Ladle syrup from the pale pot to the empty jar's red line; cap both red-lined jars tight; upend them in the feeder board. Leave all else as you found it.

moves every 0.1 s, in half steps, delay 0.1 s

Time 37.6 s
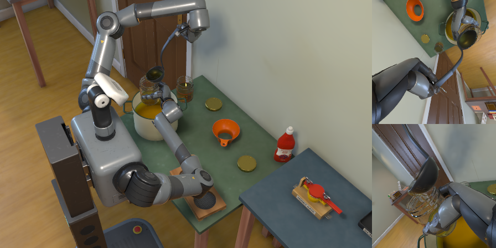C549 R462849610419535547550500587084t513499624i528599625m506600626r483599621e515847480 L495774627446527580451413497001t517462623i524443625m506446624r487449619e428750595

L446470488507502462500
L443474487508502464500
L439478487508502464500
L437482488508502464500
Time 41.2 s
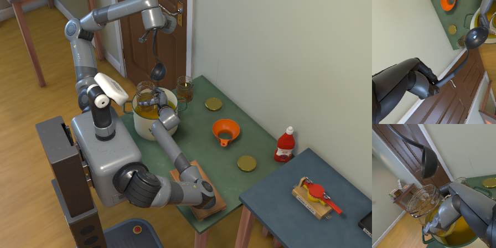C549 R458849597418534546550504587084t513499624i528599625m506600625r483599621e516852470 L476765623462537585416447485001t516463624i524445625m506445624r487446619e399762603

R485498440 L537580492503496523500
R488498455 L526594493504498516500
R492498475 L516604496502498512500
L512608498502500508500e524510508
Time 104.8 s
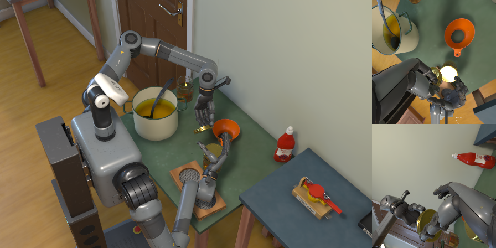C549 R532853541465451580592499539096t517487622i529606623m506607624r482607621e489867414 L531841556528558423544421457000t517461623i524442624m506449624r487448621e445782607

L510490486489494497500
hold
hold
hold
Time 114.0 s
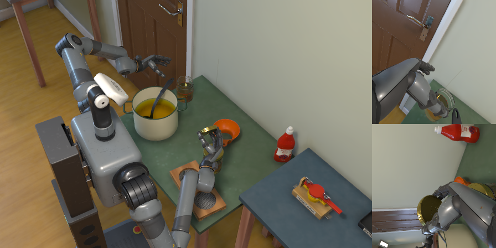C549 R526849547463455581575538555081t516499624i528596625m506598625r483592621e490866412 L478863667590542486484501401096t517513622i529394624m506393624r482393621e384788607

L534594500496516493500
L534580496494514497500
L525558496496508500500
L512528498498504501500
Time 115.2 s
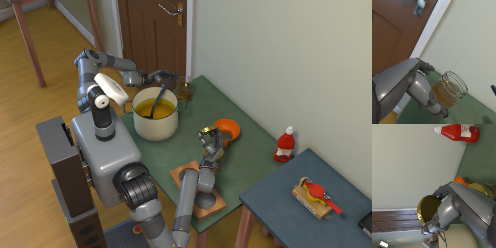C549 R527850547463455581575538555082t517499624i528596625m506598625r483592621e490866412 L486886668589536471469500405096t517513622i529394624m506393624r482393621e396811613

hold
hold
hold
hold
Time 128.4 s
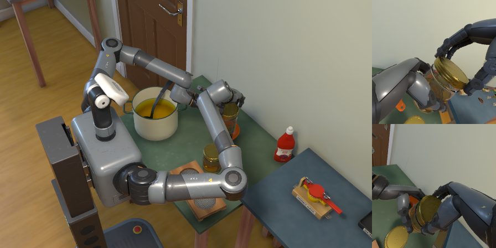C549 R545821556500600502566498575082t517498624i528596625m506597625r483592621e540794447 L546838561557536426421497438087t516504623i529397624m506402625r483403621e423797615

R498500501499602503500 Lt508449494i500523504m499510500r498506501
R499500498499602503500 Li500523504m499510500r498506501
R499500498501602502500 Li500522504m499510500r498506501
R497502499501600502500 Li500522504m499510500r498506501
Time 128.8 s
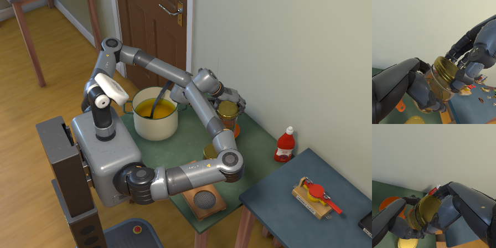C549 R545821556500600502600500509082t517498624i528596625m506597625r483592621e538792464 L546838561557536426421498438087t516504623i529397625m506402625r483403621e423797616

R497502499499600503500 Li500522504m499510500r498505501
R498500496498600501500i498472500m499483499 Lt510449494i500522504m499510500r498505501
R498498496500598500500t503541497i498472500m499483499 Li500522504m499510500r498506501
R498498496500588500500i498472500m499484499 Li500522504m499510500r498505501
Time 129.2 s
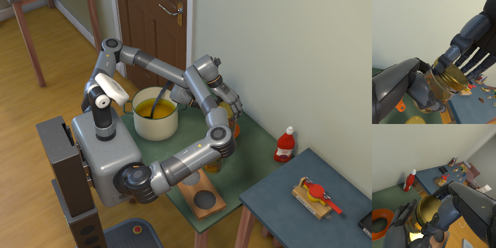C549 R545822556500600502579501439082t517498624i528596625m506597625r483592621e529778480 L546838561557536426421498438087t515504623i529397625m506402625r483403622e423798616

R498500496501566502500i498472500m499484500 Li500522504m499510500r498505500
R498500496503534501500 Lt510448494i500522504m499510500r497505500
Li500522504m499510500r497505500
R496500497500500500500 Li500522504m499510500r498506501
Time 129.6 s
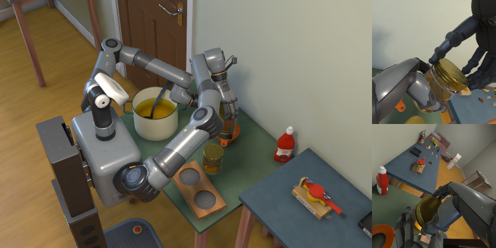C549 R545822556501600502541502409082t517498624i528595625m506597625r483592621e519769489 L545838561557536426421498438087t515504623i529397625m506402625r483403621e423798616

Li500522504m499510500r497505501
Li500522504m499510500r497505501
Rt501525501i499483501m499491500e493488499 Lt511448494i500522504m499510500r497506501
Rt500504500i500497500m500498500 Li500522504m499510500r497506501
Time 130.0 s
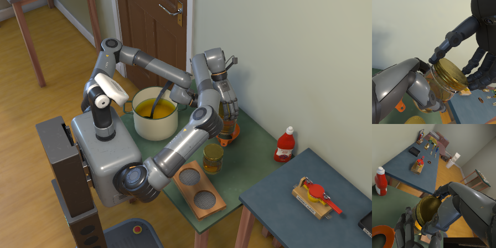C549 R545822556501600502540501408082t517498624i528595625m506597625r483592621e519769490 L545838561557536426421498438088t516504623i529397625m506402625r483403621e423798616

Rt500499500i500501500m500501500r500501500 Li500522504m499510500r497506501
Rt500499500i500502500m500502500r500502500 Li500522504m499510500r497505500
Rt500500501i500502500m500502500r500503500 Li500522504m499510500r497505500
Rt499500500i500502500m500503500r500503500 Lt508448494i500522504m499509500r497504500
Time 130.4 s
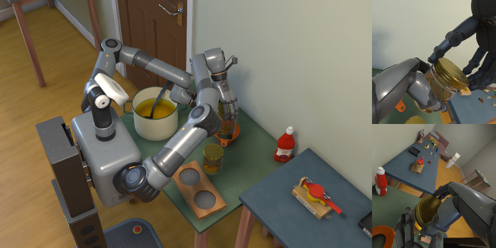C549 R545822556501600502540501409087t518494623i528597625m506598625r483593621e518768490 L545838561557536426421498438088t518504623i529397624m506403625r483404622e423798616

Rt499495499i500504500m500507500r499511500 Lt507448494i500522504m499509500r497500500
Rt499493498i501507499m500507500r499509500 Li500522504m499509500r497500500
Rt499493498r499508500 Lt506448494i500522504m499509500r497501500
Rt500497499r500504500 Li500522504m499509500r497504501
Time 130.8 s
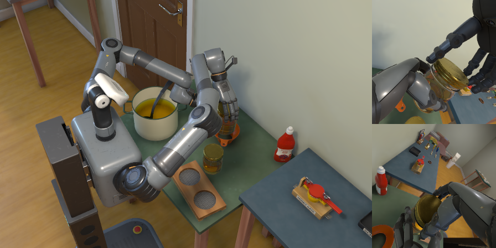C549 R545822556501600502541502409096t517489623i529603624m506605625r482603621e518768490 L546838561557536426422498438088t518504623i529397624m506403625r483403621e423798616

Rt500499500 Li500522504m499509500r497504501
Rt500501500 Li500522504m499510500r497504501
R497498499500484500500e498484492 Li500522504m499510500r497505501
R498498501499442498500e496454466 Li500522504m499510500r497505500
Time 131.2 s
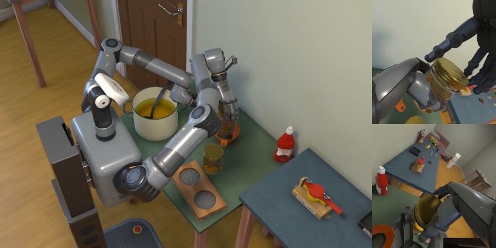C549 R545822556501600502541502409096t517487622i529606624m506606625r482607621e518768490 L546838561557536426422497438088t517504623i529397624m506402625r483403622e423798616

R497498499501406497500m500501499e506444438 Li500522504m499509500r497505500
R496498497499392498500 Li500522504m499509500r497505500
R498496496499390498500 Li500522504m499509500r497502500
R499498498501390497500e533486404 Li500522504m499510500r497501500
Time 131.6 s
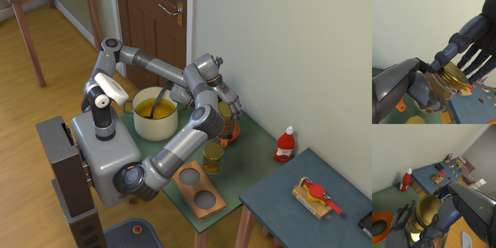C549 R544822556500600502585500447096t517487622i529606624m506607624r482607621e520759478 L545838561557536426422498438088t517504623i529397624m506402625r483404621e423798616

R497500499501392497500 Li500522504m499510500r497502501
R497498499501392497500 Li500522504m499510500r497503501
R497498499500392500500e529522404 Li500522504m499510500r497505501
R498498496500392500500 Li500521504m499509500r497506501
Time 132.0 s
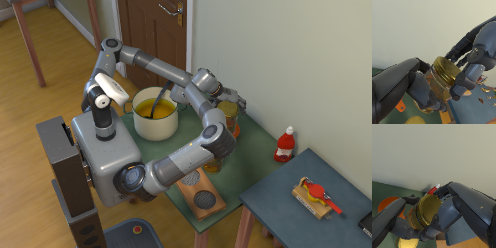C549 R544822556501600501597499525096t517487622i529606624m506607624r482607621e527759458 L546838561557536426422497438087t517504623i529397624m506402625r483403621e423798616

R501498497501394497500 Li500521504m499509500r497505501
R502498499501402497500e515530447 Li500521504m499510500r497505500
R502498499502412499500 Lt507448494i501521504m499510500r497505500
R503498501503444501500 Li501521504m499509500r497505500
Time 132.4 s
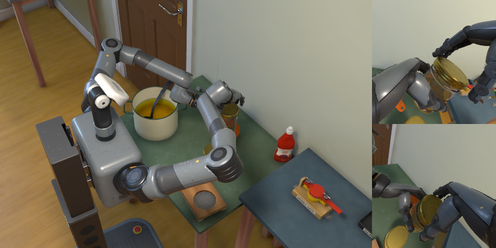C549 R544822556501600501550499586096t517487622i529606624m506607624r482607621e531765443 L546838561557536426422498438088t517504623i529397624m506402625r483404622e423798616

Li501521504m499509500r497503500
R500498500500496500500 Li501521504m499510500r497502500
R497498499500500500500 Li501521504m499510500r497502501
Li501521504m499510500r497503501
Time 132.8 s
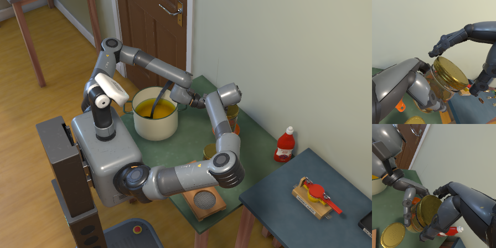C549 R545822556501600502527498596096t517487622i529606624m506607624r482607621e532768441 L546838561557536426422497438088t517504623i529397624m506402625r483403621e423798616

Li501521504m499510500r497505501
Rt500510502i500497501m500496500r500497500 Li501521504m499510500r497506501
Rt500512502i499492501m500490500r501491500 Li501521504m499510500r497505501
Ri499489501m500487500r501489500 Li501521504m499510500r497505500
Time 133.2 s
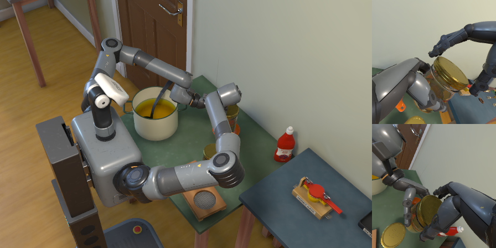C549 R545822556500600502527498596096t517489622i529605624m506606624r482606621e532768441 L546838561557536426422497438088t517504623i529397624m506402625r483403622e423798616

Rt500506500i499490500m500489500r501490499 Li501521504m499510500r497505500
Rt500512502i500497502m500499501r500497500 Li501521504m499510500r497505500
Rt501531501i499489503m500495501 Li501521504m499510500r497504501
Rt502547496i498478502m500489500r500501500 Li501521504m499510500r497503501
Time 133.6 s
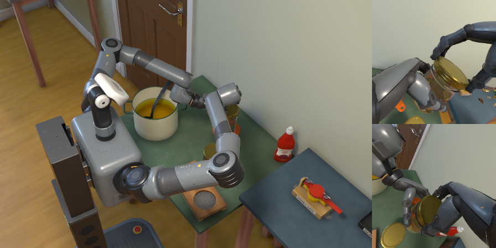C549 R545822556500600502527498596085t517496623i528598625m506599624r483594621e532768441 L546838561557536426422498438088t517504623i529397624m506402625r483404621e423798616

Rt503547495i498473502m500485500 Li501521504m499510500r497504501
Rt504546494 L498496496500500500500t506448494i501521504m499510500r497505500
Li501521504m499510500r497505500
Li501521504m499510500r497505500
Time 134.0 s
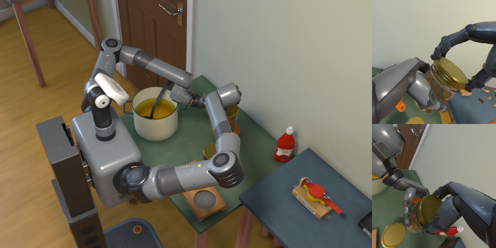C549 R544822556500600502527498596083t515500624i528599625m506600625r483595621e532768441 L546838561557536426422497438088t517504623i529397624m506402625r483404622e423798616

Rm500484500 Li501521504m499510500r497504501
Li501521504m499510500r497504501
Li501521504m499510500r497505501
Li501521504m499510500r497506501
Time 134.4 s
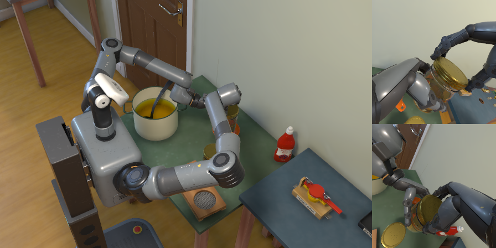C549 R544822556500600502527498596083t515501624i528599625m506600625r483595621e532768441 L546838561557536426422497438088t517504623i529397624m506402625r483403622e423798616

R500498500500506500500 Li501521504m499510500r497505501
R498500501500532500500 Li501521504m499510500r497505500
R498500501500560500500t506545494i498472501 Li501521504m499510500r497505500
R498500501501582502500 Lt507448494i501521504m499510500r497505500
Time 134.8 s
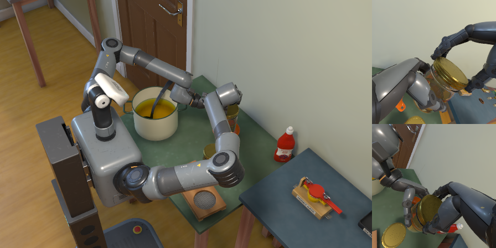C549 R545822556500600502537498593083t515501624i528599625m506600625r483595621e532767441 L546838561557536426422497438088t516504623i529397624m506402625r483403622e423797616

R498500501501596502500 Li501521504m499510500r497505501
R498500501501602502500 Li501521504m499510500r497504501
R501500502501602502500 Li501521504m499510500r497505501
R501500502500602500500 Lt508448494i501521504m499510500r497506501
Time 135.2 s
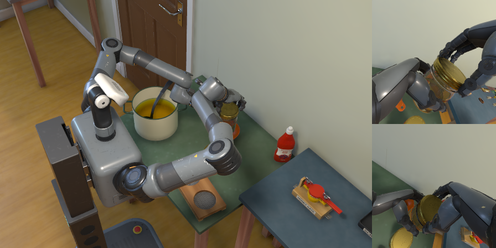C549 R544822556499600502586500551083t515500624i528599625m506600625r483595621e530762451 L546838561557536426422497438087t516504623i529397624m506402625r483403621e423797615

R500500500500604500500 Li501521504m499510500r497506501
R499500498500604500500 Lt509448494i501521504m499510500r496506501
R501500497500604500500t507546494m499484500 Li501521504m499510500r496506501
R501500497500598500500 Li501520504m499510500r496505501
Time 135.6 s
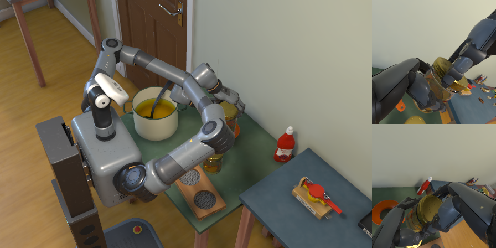C549 R544823556499600502597501477083t516500624i528599625m506600625r483595621e525761470 L546838561557536426422497438087t516504623i529397624m506402625r483403622e423798616

R499502498500582500500 Li501520504m499510500r496505501
R498502496499566498500 Li501520504m499510500r496505500
R498502496499554498500 Lt510448494i501520504m499510500r496505500
R498502496500548500500 Li501520504m499510500r496505501
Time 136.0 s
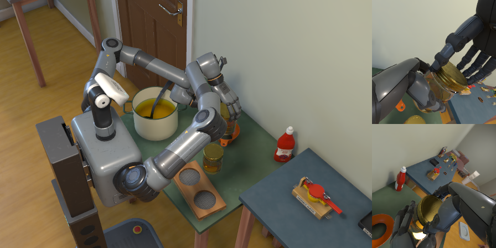C549 R545823556500600503567502425082t514501624i528599625m506600624r483595621e521765484 L546838560556536426421498439087t515504623i529397625m506402625r483403622e423797615

R498502496500546500500t513545494m499483500 Lt512448494i501520504m499510500r496507501
R499500498500542500500 L501494506t514448494i501519504m499510500r496507501
R496502500501530502500t515544494m499482500 Lt514448493i501517503m499511499r496505500
R494502501501522502500t512543494i497470502m499482500 Lt514450493i502516502m499511499r496505500
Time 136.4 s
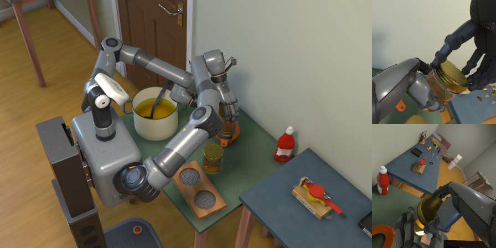C549 R545823556501600502541501409082t514502624i528600625m506602624r483595621e519769490 L545838561556536425420498440082t513501623i528401626m506402625r483404622e423797615

R494502501503518501500m499481500 Lt515451493i501516503m499511500r496503500
R495502503503518501500m499481500 Lt516451493i501517503m499510500r495497500
R493502504504518503500t508542494m499481500 Li501516503m499511500r495495500
R491502505504522503500t505541494i497467502m499481500 Lt514457494i500516503m497509500r500497499
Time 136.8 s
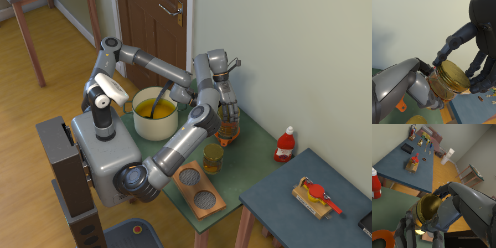C549 R546823555502600500529500404082t520503624i529602624m506602624r483595621e517770492 L545839562556536426420498439077t513496624i528401626m506403625r483406622e422796615

R489502506504532503500m499481500 Lt514467496i501512502m497506500r500504500
R489502506505532502500t502541494m499481500 Lt514478499i501506501m497504500r500503500
R490504507505520502500 Lt514489500i502501500m497500500r500499500
Rt501539495m499482501 Lt511499501i501498500m497496500r500497500
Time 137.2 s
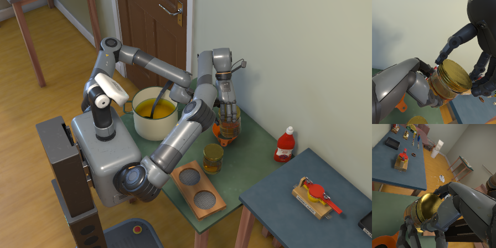C549 R546823555502600499510499401082t522504624i529603624m506602624r483595621e512769497 L545839562557537426421499439070t512490624i528403626m506405625r483406621e422797616

Lt510499501i501498500m498498500
Rt501540494m499481500 Lt508492500i501502500m498502500r500501500
R499496498500500500500e498502501 Lt507476499i500511502m498508500r500503500
Re500500500 Lt507467497i500516503m498511500r500504500
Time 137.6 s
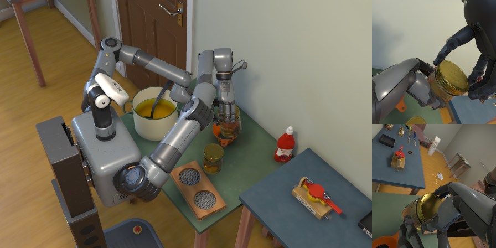C549 R545824555502600500507500400082t521503624i529602624m506602625r483595621e511769498 L545838562557536426421498438078t516496625i528400625m506401625r483403621e422797616

Re504502498 Li500516503m498511500r500499500
Rt500541495e503504496 Lt506466495i500518503m498513500r500504500
Rt500529498i498477503m500487500e505504497 Lt507462493i499521502m498514499r500505500
Rt500509500i499493501m500496500e505504497 Lt507459492i499523502m498515499
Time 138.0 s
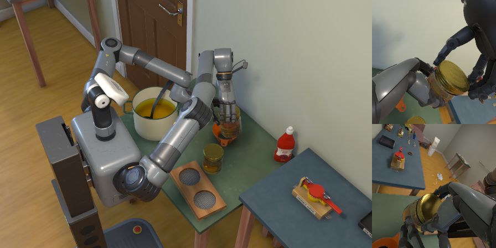C549 R546824555502600499506499400082t520503624i529602624m506602625r483595621e510769498 L545838561557536426421498438075t516494625i528401626m506402625r483406621e422797616

Rt501500500i500501500m500501500r500501500e505504497 Li499523502m498516499r500497500
Rt500499500i500501500m500501500r500502500e505504497 Lt508463494i500520502m498514500
Rt500498500i500500501m500502500r500503500e505504497 Lt507469495i500517502m498512500
Rt500498500i500501500m500502500r500503500e505504497 Lt507474497i500513502m498510500r500503500
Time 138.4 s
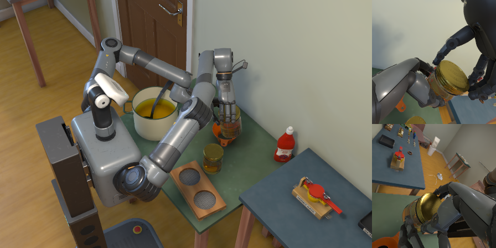C549 R545824555502600499506499400087t521501624i529605623m506604624r483596621e510768498 L546838561557536426422498438074t517493624i528401626m506403625r483407621e423797616

Rt499492499i500502499m500503500r499507500e506506499 Lt505479498i501511502m498508500r500503500
Rt498488498r499507500e506506499 Lt505484499i501508501m498505500
Ri500501500r499507500e506506499 Lt504489500i501505501m497504500r500498500
R497500499t498494499i500500501e504506498 Lt504492500i501504501m497503500r500497500
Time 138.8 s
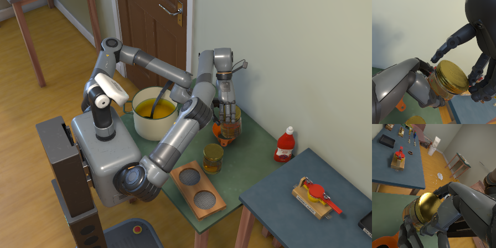C549 R545823555502600500507500400096t519493623i529607623m506606625r482603621e510768498 L546838561557536426422497438076t518493624i528400625m506402625r483408621e423797616

Re506506499 Lt504495500i501503501m498504500r500498500
Re506506499 Lt498500500i500507500m500504500
Rt499500500e504506500 L500506500t496512499i500505499r500501500
Re504506500
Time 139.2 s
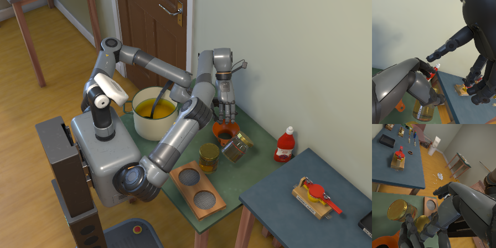C549 R545823555502600500507500400096t518487622i529605624m506607625r482607621e510768498 L545837561557536426422498438066t520488624i528405626m506406624r483406621e423797616

Re504506500
Re504506500 Lr500501500
hold
hold
